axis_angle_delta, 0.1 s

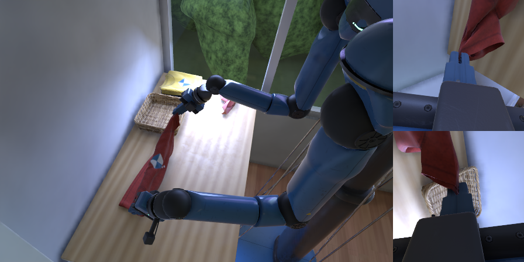R 554 -147 243, 67 15 -73, 73 4 68, 4. L 530 304 243, 69 -7 -72, -73 -4 -69, 2. Base. Camera 256 602 1036, 18 -64 -75, -95 -30 3

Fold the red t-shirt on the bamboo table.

right position: -2.5 -0.1 -2.1; rotation: -0.32 0.91 -0.26 2.1; gripper: 0.0
left position: -2.5 -0.1 -2.1; rotation: 0.19 0.96 0.23 2.1; gripper: 0.2
base: 0.0 0.0 0.0
